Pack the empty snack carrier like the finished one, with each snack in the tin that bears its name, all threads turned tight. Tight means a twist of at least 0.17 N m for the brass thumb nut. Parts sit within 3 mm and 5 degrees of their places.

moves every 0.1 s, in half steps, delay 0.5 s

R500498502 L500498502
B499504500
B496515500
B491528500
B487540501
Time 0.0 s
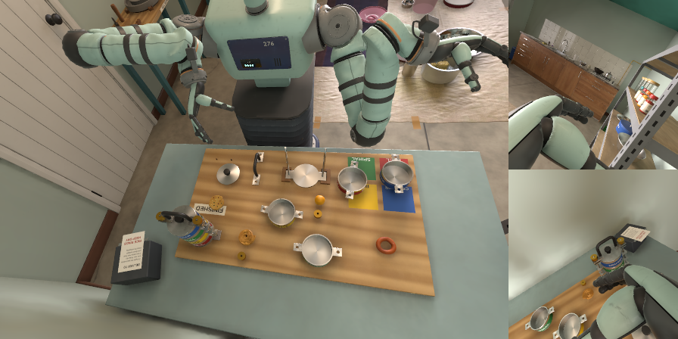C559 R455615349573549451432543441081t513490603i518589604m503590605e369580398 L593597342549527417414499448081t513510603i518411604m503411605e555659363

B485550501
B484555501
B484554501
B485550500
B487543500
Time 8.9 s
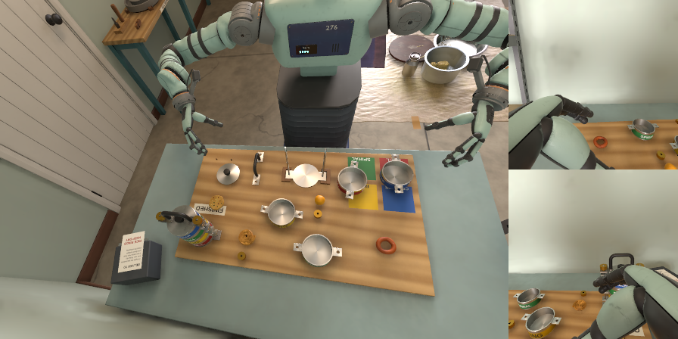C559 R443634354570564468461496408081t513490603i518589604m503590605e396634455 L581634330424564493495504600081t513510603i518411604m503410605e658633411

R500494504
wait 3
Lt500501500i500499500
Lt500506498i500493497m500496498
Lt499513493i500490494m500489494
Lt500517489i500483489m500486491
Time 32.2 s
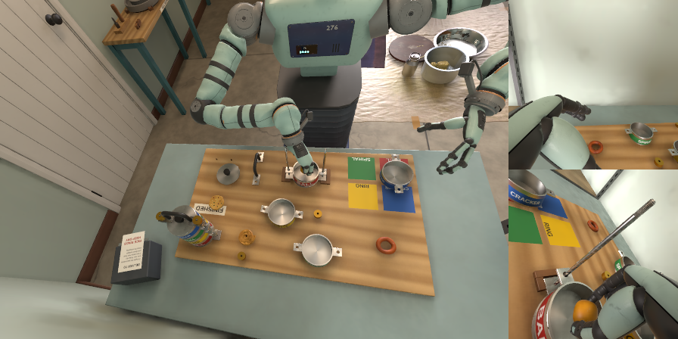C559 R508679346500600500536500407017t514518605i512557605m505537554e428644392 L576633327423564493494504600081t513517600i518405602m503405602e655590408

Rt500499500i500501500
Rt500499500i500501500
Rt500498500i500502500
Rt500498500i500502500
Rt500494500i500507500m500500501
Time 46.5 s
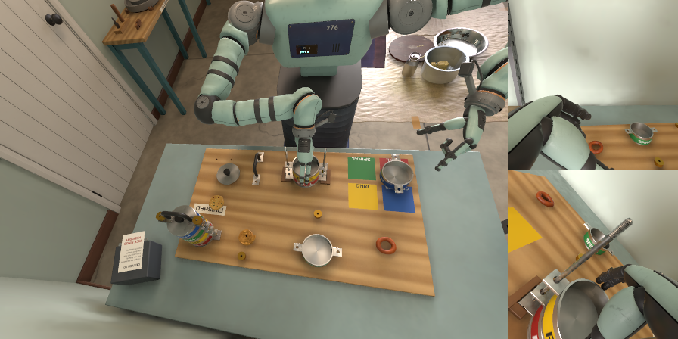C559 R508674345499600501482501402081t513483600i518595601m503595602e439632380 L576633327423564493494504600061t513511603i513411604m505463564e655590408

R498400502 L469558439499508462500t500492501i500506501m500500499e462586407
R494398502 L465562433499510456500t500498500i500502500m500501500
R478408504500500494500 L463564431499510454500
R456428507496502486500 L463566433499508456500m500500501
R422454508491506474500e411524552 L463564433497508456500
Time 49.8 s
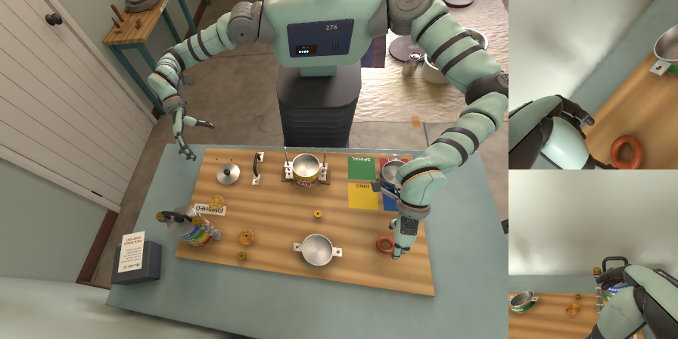C559 R437633350570564468461496408081t513483600i518595601m503595602e397636452 L558675285501600500517500599043t513499605i513423605m505463563e616628359

L502534502
L502522502t500495500i500506500
L500508502t500489500i500512500
Lt500489500i500513500
L502496502t500490500i500505500
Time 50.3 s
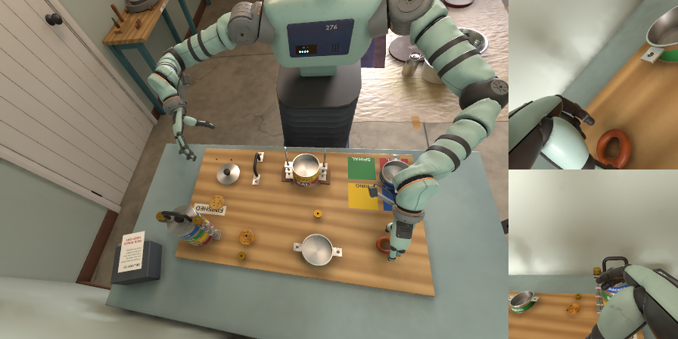C559 R437633350570564468461496408081t513483600i518595601m503595602e397636452 L557685285500600500517500599043t513499605i513423605m505463563e615633360

Lt500502500
Lt500499500i500504500m500500498
Lt500500499m500500497
Lt500497500i500505500
Lt500495500m500500497
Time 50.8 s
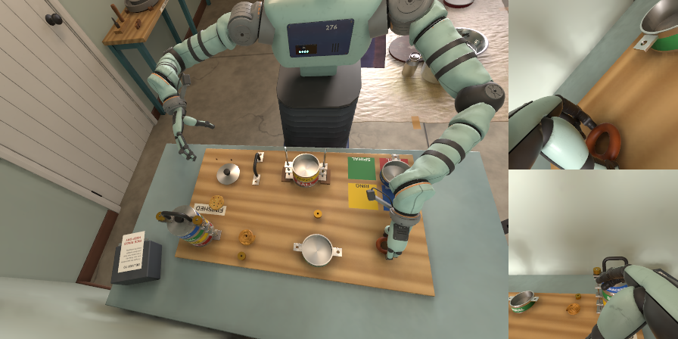C559 R437633350570564468461496408081t513483600i518595601m503595602e397636452 L557689285500600500517500599030t513491605i513433605m505463563e614636361

Lt500494500i500504500
Lm500500498
Li501505500
hold
hold
L500480504
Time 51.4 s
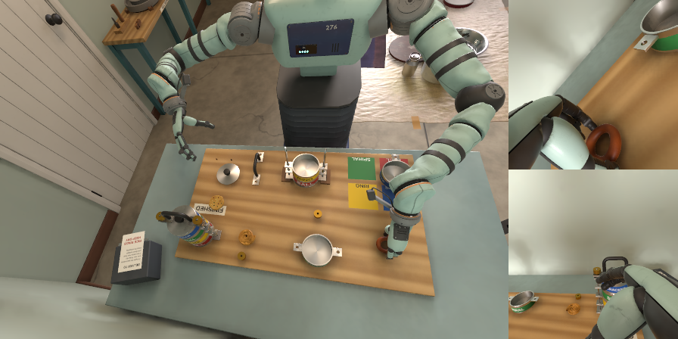C559 R437633350570564468461496408081t513483600i518595601m503595602e397636452 L557689285500600500517500599031t513492605i512434606m505463559e614636361

L498464506
L488454518
L477450532
L463442549
L451438561
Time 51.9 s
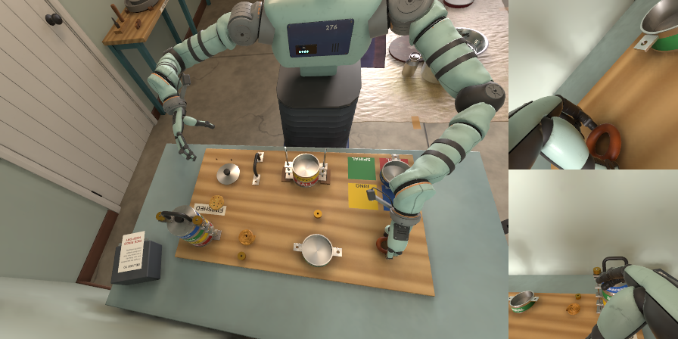C559 R437633350570564468461496408081t513483600i518595601m503595602e397636452 L557689285500600500517500599030t513491605i513434606m505463558e614636361

L447436565
L447434565e488466486
L447434565
L447434565
L447432567
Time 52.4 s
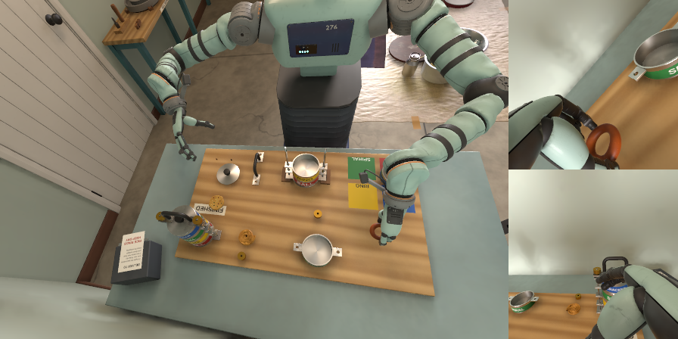C559 R437633350570564468461496408081t513483600i518595601m503595602e397636452 L551675294500600500517500599030t513491605i513434606m505463558e617631360

L447434567
L447436567
L447438567
L445446569
L443456571500498500500
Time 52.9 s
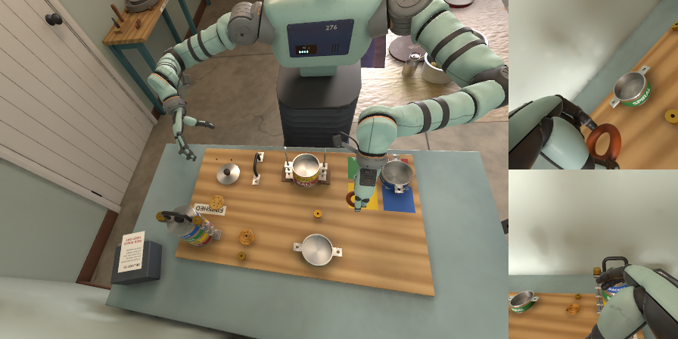C559 R437633350570564468461496408081t513483600i518595601m503595602e397636452 L536658312500600499517501599030t513491605i513434606m505463558e613622357

L439470573
L439484573t501496500i500505499
L453506559
L471532541
L486558522502500502500
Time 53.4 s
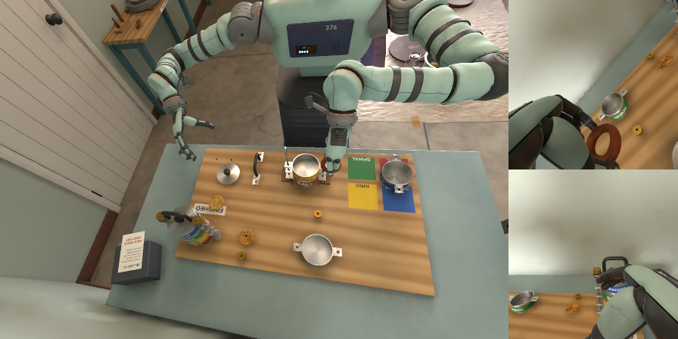C559 R437634350570564468461496408081t513483600i518595601m503595602e397636452 L521642330500600499516501599030t513491605i513434606m505463558e601608352

L498574508e492562494
L502578502e498570496
L502574500e500564500
L502558502e500550502
L502540504e500536502
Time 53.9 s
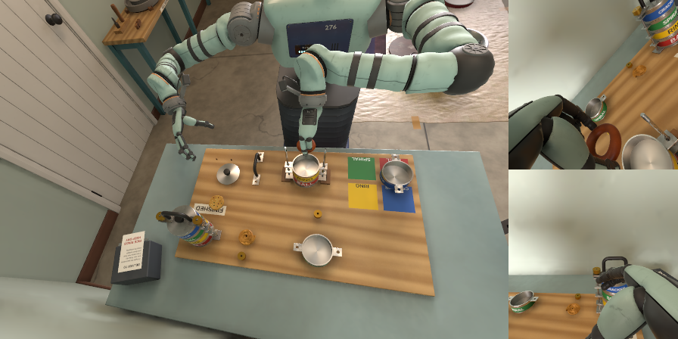C559 R437634350570564468461496408081t513483600i518595601m503595602e397636452 L508645346500600499516501599030t513492605i513434605m505463558e585600351

L502518504
L502502502
hold
hold
L504506500
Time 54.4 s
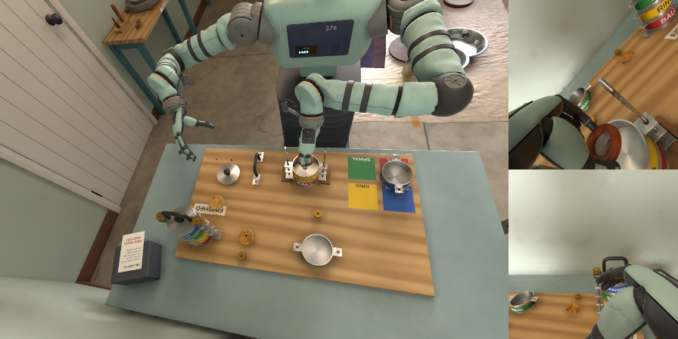C559 R437634350570564468461496408081t513483600i518595601m503595602e397636452 L508665346500600500515500599030t513492605i513434605m505463558e584616351

L504514500
L502516500
L502514500
L502514502
L502514502t499497500i500503500
L502508502t500499500i500501500
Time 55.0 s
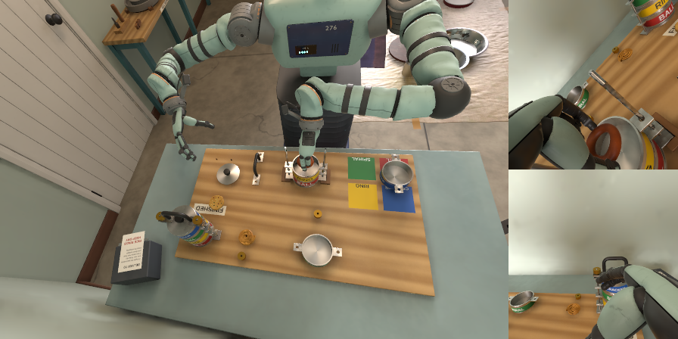C559 R437633350570564468461496408081t513483600i518595601m503595602e397636452 L508667346500600500516500599030t513492605i513434605m505463558e585618351

Lt500501500i500499500
Lt500501500i500499500
Lt500502500i500498500
Lt500503500i500497500
Lt500504500i500496500
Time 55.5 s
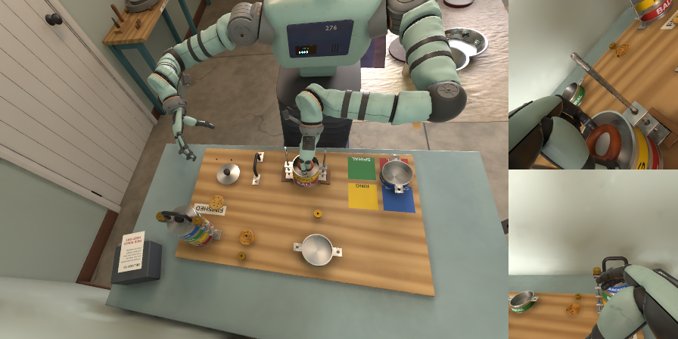C559 R437633350570564468461496408081t513483600i518595601m503595602e397636452 L508672346500600500516500599030t513492605i513434605m505463558e585622351

Lt500502500i500495500m500500502
hold
Lt500498500i501502500m500500504
L502496502t500499500i501500500
L502490502t500496500i500504500m500500501
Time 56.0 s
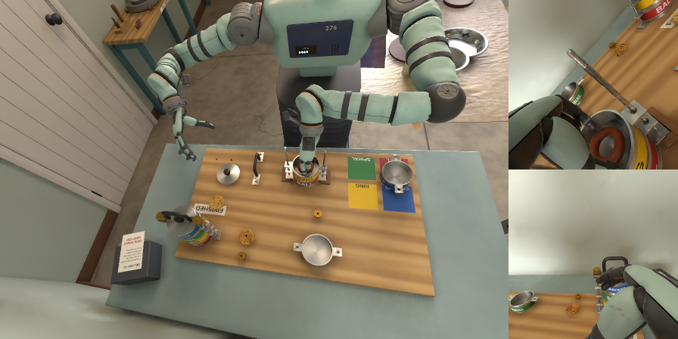C559 R437633350570564468461496408081t513483600i518595601m503595602e397636452 L508673346500600500516500599034t513494605i512432605m505463558e585622351

L502476502t500496500i500504500m500500498
L502458502t500499500i500501500m500500501
L504434502t500499500i500501500m500500501
L502414502i500498500m500500502
L502404502t500499500
L502404498e502440502
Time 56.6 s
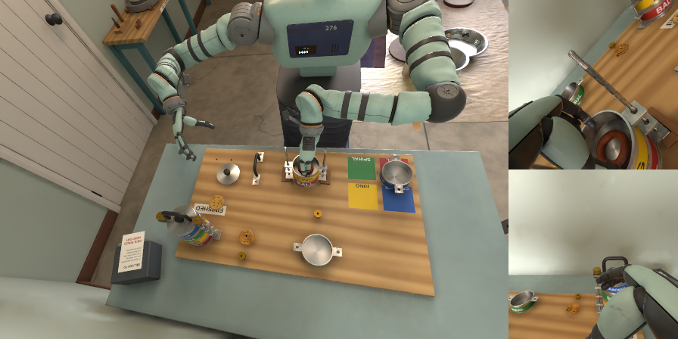C559 R437634350570564468461496408081t513483600i518595601m503595602e397636452 L508672346500600500516500599034t513494605i513430606m505463562e584622351

L504424484
L503456462
L505498434
L504532412
L506548402
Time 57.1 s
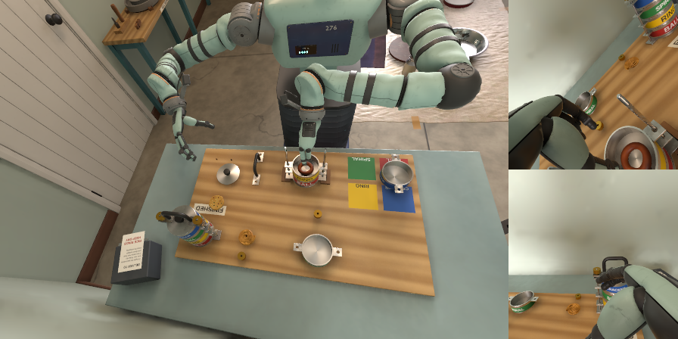C559 R437633350570564468461496408081t513483600i518595601m503595602e397636452 L508653346499600500516500599031t513491605i513431606m505463562e585608351

L506548400
L506548400
L506548402
L506550402
L506550404
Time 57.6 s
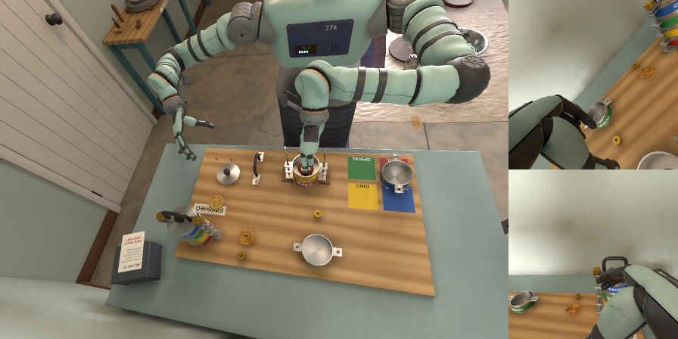C559 R437634350570564468461496408081t513483600i518595601m503595602e397636452 L508646331500600501516499599031t513491605i513431606m505463562e587608351

L506544410
L504538420496500500500
L505530442
L503518464
L504508482
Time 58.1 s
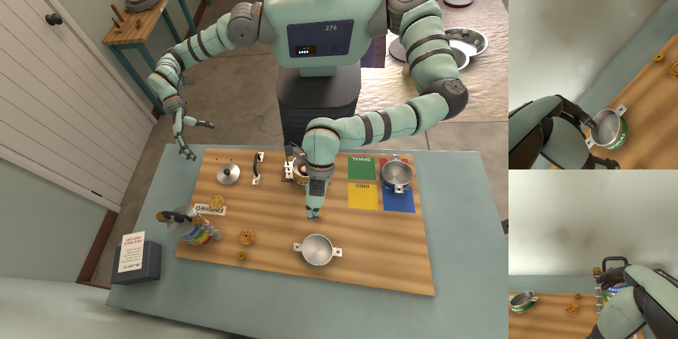C559 R437633350570564468461496408081t513483600i518595601m503595602e397636452 L509660303500600501516499599031t513491605i513431606m505463562e583621351

hold
hold
hold
Lt499501500i500498500
Lt499510500i500491499m499497511
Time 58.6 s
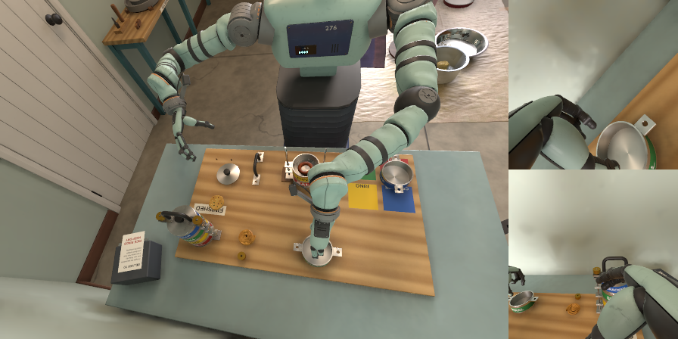C559 R437634350570564468461496408081t513483600i518595601m503595602e397636452 L509670284500600501516499599031t513491605i513431606m505463562e572624353

Lt499523497i502474493m498479528
Lt498532489i504466487m498445532
Lt500528487i505469485m499432517
Lt501519487m500449502
Lt501510492
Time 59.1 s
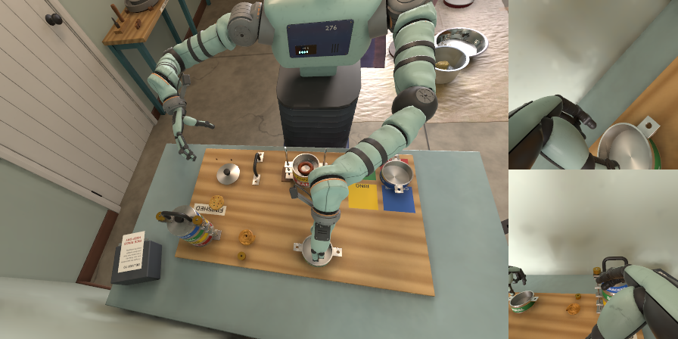C559 R437634350570564468461496408081t513483600i518595601m503595602e397636452 L509671283500600500516500599032t513491605i513430606m505463563e572624353

Lm500490496
Lt500502498
L502504502t500495505i500506505m500504505
L500516502t500489508i500511509m500511509
L500524504t500489508i500511509m500512509
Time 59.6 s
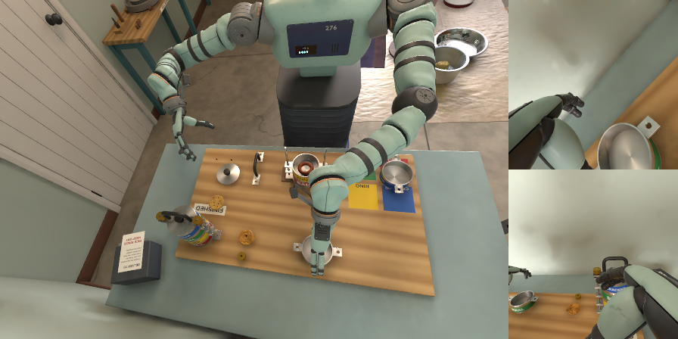C559 R437634350570564468461496408081t513483600i518595601m503595602e397636452 L509671283500600500516500599081t512528592i518391590m503397594e572624353

L502528504t500492505i500510507m500506504
L502530502m500504502
L502528502t500497502
L502526504t500502499i500503501m500503501
L504526504t500500499i500506502m500504501
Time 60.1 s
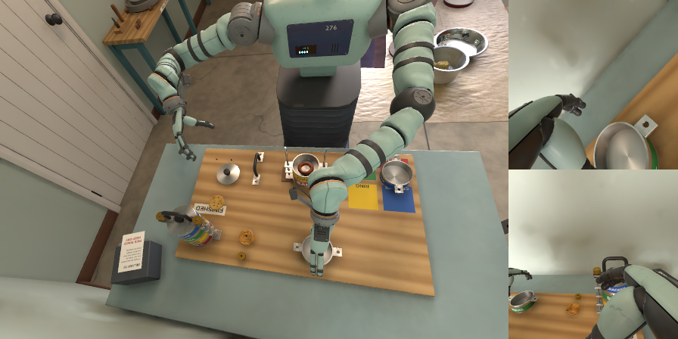C559 R437634350570564468461496408081t513483600i518595601m503595602e397636452 L509673283500600500516500599081t513524595i518397596m503398598e571625353

L502520502t500502498i499500500m500501500
L502506502t500498501i500499499
Lt500494503i500502501m500501501
Lt500500501i500500501m500501501
Lt500496502i500505503m500506503
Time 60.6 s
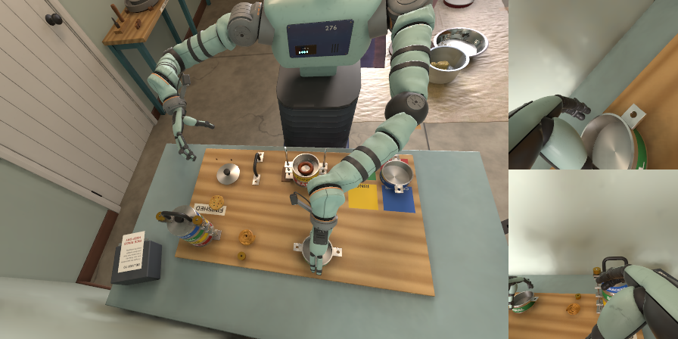C559 R437633350570564468461496408081t513483600i518595601m503595602e397636452 L509682283500600500516500599081t513518599i518406601m503404602e570630355

Lt500492504i500510504m500511503
Lt500488504i500512503m500511502
Lt500489503m500507501
Lt500501500i500502500m500501500
Lt500494502i500506502m500503501
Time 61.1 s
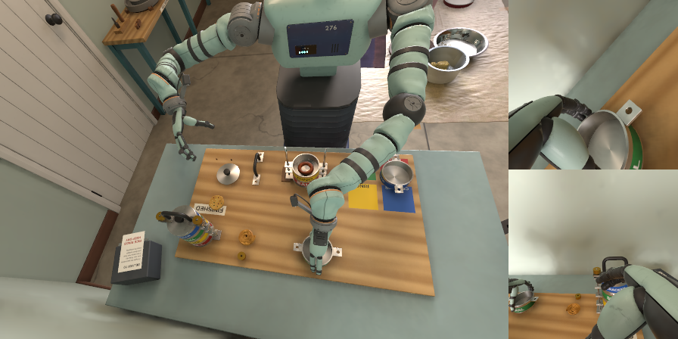C559 R437633350570564468461496408081t513483600i518595601m503595602e397636452 L509684283500600500516500599081t513516600i518407602m503406603e569631355

Lt500486503i500511502m500505500
Lt501479503i499513502m500507500
Lt501480503i499513502
Lt500477504i499516501m500510500
hold
hold
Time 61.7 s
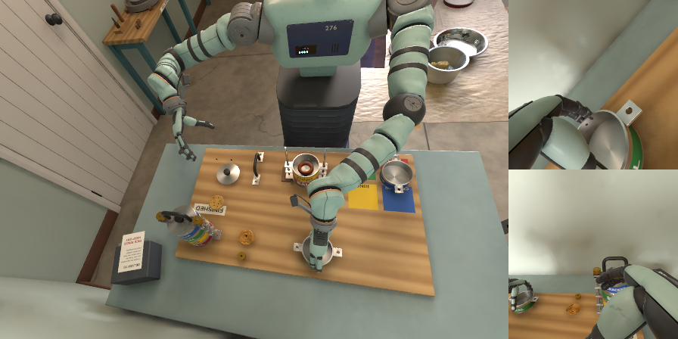C559 R437633350570564468461496408081t513483600i518595601m503595602e397636452 L509684283500600500516500599081t512511603i518416605m503415605e569631355

hold
L502500504
L502502504
hold
L504504502
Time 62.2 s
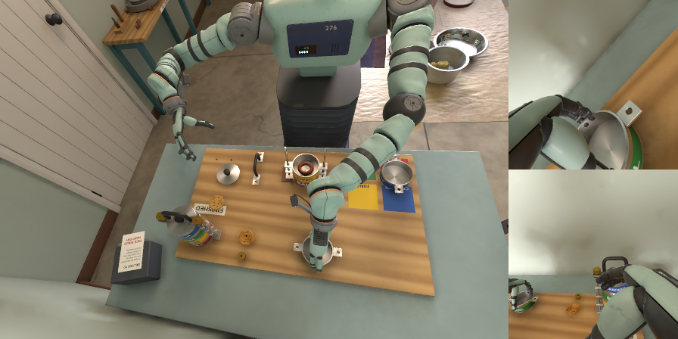C559 R437633350570564468461496408081t513483600i518595601m503595602e397636452 L509684283500600500516500599080t512510603i518418605m503417605e569631355

hold
L504506502
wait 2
L502488504
L502470506
L502454516
L501446534e532480489
L501438558e542478489
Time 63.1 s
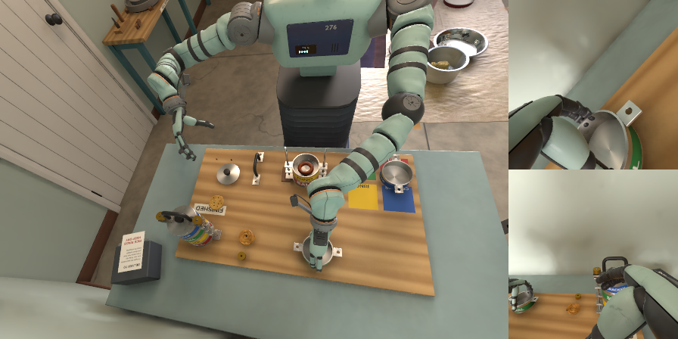C559 R437633351570564468461496408081t513483600i518595601m503595602e397636452 L509684283500600500515500599081t512511603i518418605m503417605e568631355

L499434576e544478491
L498432584
L498430586
L498428584
L498428584
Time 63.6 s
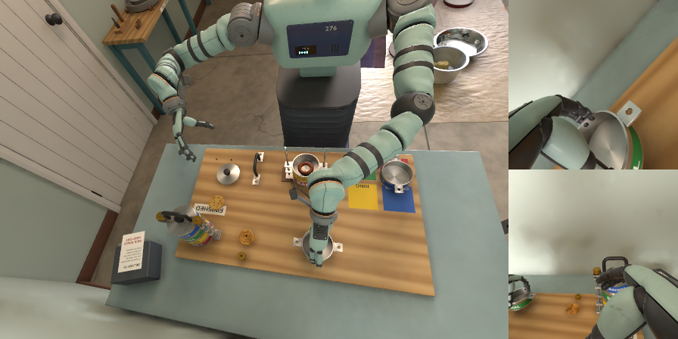C559 R437634350570564468461496408081t513483600i518595601m503595602e397636452 L509677286500600500516500599080t512510603i518418605m503417605e574628353

L498430586
L498430586
L498434588
L498440592
L498448594
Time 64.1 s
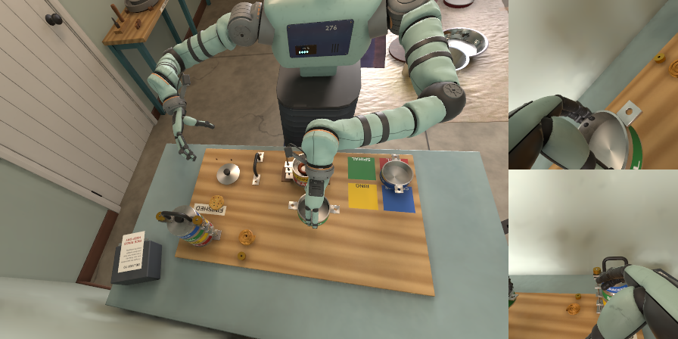C559 R437633350570564468461496408081t513483600i518595601m503595602e397636452 L508658308500600499515501599080t512510603i518418605m503417605e585621351

L498460590
L499496564
L501534534
L500544514
L502536504
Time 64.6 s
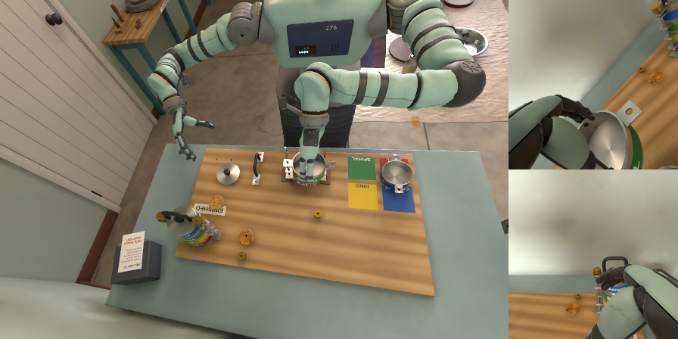C559 R437633350570564468461496408081t513483600i518595601m503595602e397636452 L507641332500600499516501599080t512510603i518418605m503417605e586607351

L502518502
L502504502
hold
hold
L502498502502500500500t501478504i499515501m502509500
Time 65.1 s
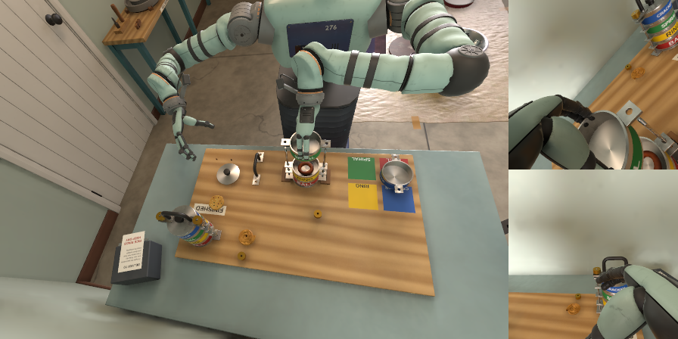C559 R437634350570564468461496408081t513483600i518595601m503595602e397636452 L507643346500600499515501599080t512510603i518418605m503417605e583601351

L502502500
L500506500502500500500
L502510502
L502512502
L502512502
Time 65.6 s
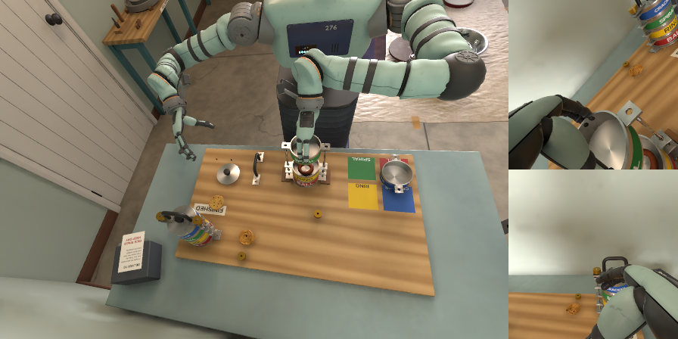C559 R437633350570564468461496408081t513483600i518595601m503595602e397636452 L507646346500600500516500599080t512510603i518418605m503417605e583603351

hold
hold
hold
L502518502e498526500
L502540502e498542500
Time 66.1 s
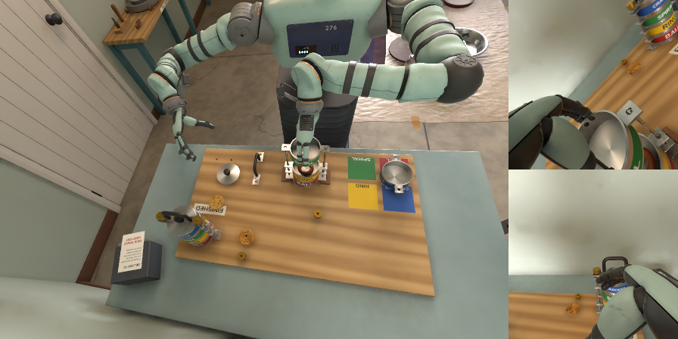C559 R437633350570564468461496408081t513483600i518595601m503595602e397636452 L507649346500600501516499599081t513510603i518418605m504417605e583605351

L504550502e498544500
L504550502e496544502
L502538502
L502524502t500484503i499511501m500507500
L502510502t500495501i500504500m500502500
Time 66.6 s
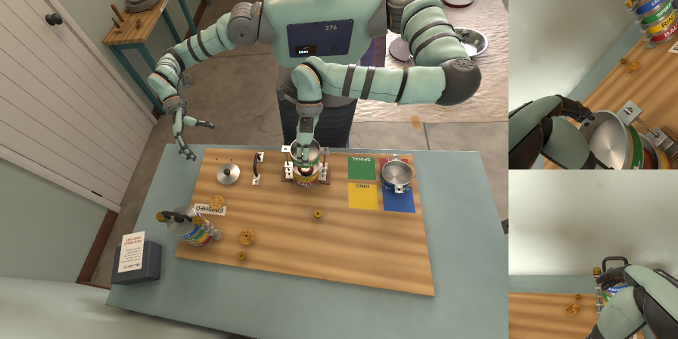C559 R437633350570564468461496408081t513483600i518595601m503595602e397636452 L506652346500600501516499599081t513510603i518418605m504417605e583608351

L502500502t500501500i500499500m500499500
Lt500501499m500498500
Lt500501499i500498500m500498500
Lt500502498i500498500m500498500
Lt500506497i500494499m500493499
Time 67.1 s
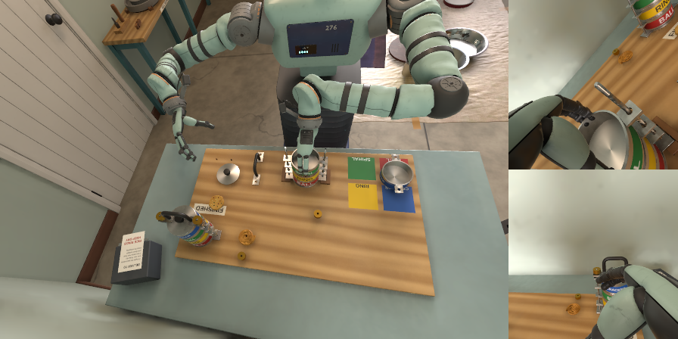C559 R437634350570564468461496408081t513483600i518595601m503595602e397636452 L507664346500600501516499599081t512510603i518418605m504417605e583618351

Lt500507497i500489496m500490497
Lt500504498
Lt501500500i500495497
Lt500498501
hold
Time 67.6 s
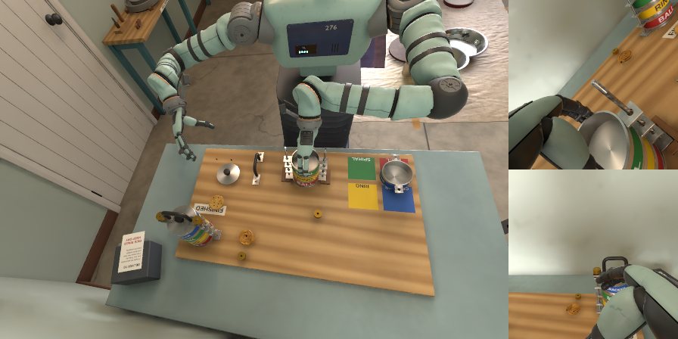C559 R437634350570564468461496408081t513483600i518595601m503595602e397636452 L506665346500600501516499599081t513513602i518415605m504414605e583618351

hold
Rm500499500
Rt500502501i498498501m500487501
Rt500504502i496496502m500462493
Rt501505503i496495503m501446471
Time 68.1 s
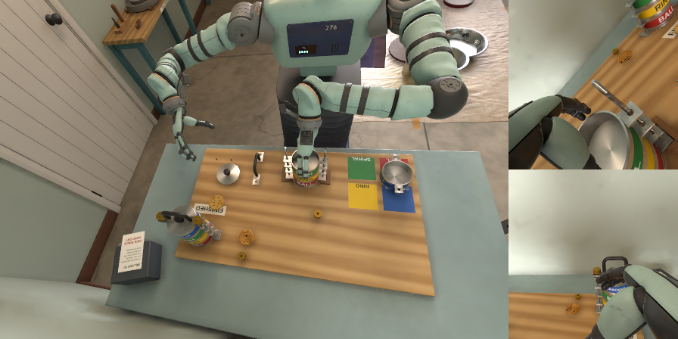C559 R437634350570564468461496408081t513483600i518595601m503595602e397636452 L506665346500600501516499599081t513517600i518405601m504404602e583618351

Rt501506503i497495502m502458463
Rt500503502
Rm501494485
Rm500498493
hold
hold
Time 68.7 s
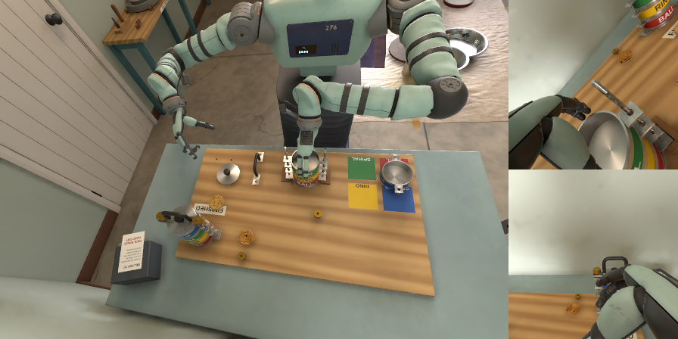C559 R437634350570564468461496408071t513487602i514592603m504548587e397636452 L506665346500600501516499599081t513516600i518405601m504404602e583618351

hold
R508508486500494508500t500510502i500489502 L502476502
R515520468500488516500 L502452502
R525534445501480526500e507506426 L502428502
R533548427503474534500t500504500e516516402 L504410500
R536556417503470538500t500503500e528520391 L516408498500498504500
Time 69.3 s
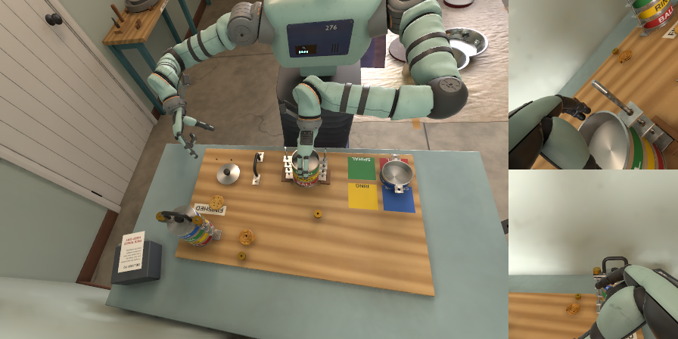C559 R437634350570564468461496408061t513489603i513589604m505537562e397636452 L506665346500600501516499599081t513516600i518405601m504404602e583618351

R538560413501468542500e542522387 L534418493500496510500
R542562411499468544500t500503500i500495500 L572446487500496524500
R544562411501470544500t500500499i500499500 L606474478499494536500e646546523
R546562411501470544500t500504500i500495500 L624488474499490540500e665566545
R544560413499468542500t500499500i500502500 L623490472499490542500
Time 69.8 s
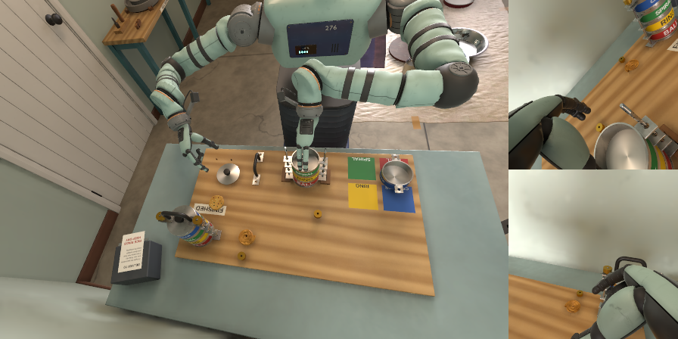C559 R441642339561577479477492403046t513499605i513578606m505537562e398637437 L507650346500600501515499599081t513516600i518405601m504404602e583607351

R538560419499470540500t500499500 L622490474499490542500
R533552429501474538500 L620490476499490540500
R525538447501480528500 L618490474499492540500
R515524468498488518500 L616490474499492540500
R508512486498494510500 L610490476499490538500e571454629
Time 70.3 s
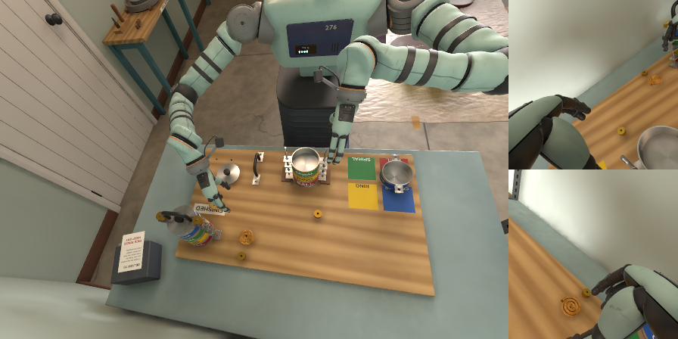C559 R450661314530595496511492401042t513502604i513575606m505537562e412641407 L527637340475597500510502600081t513516600i518405601m504404602e614609356

L598492480501492536500e542438607
L572494485501494528500e517434572
L546494491498496518500e501442540
L522498496e496470514
L506498500500498502500e498496500
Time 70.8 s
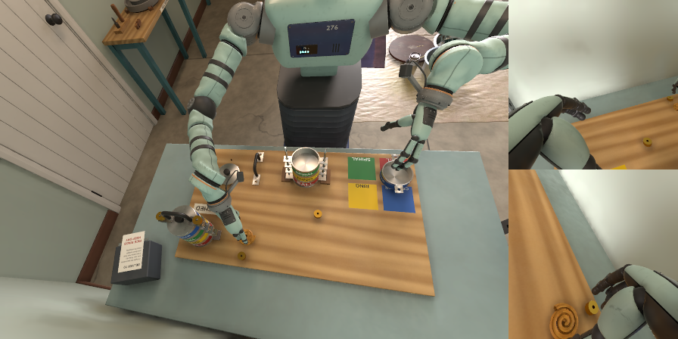C559 R457675297501600501534500406043t513501604i513577606m505537562e430640388 L559635332439579496500504600081t513516600i518405601m504404602e652612390

Le500504498
hold
hold
hold
R498496502 L500496508
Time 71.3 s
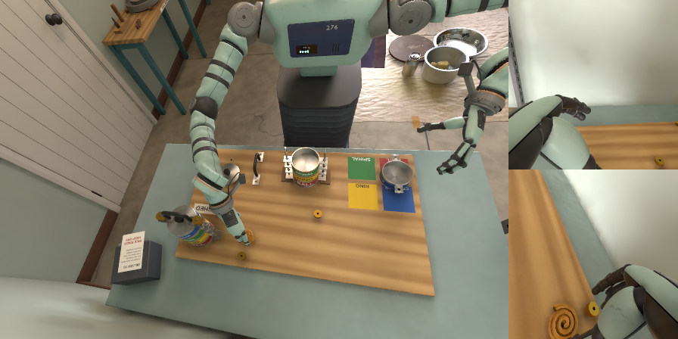C559 R457675296500600500535500406043t513501604i513577606m505537562e431640388 L576633327424565493495504600081t513516600i518405601m504404602e657596408

R496496502 L500496510
hold
hold
hold
R500512502
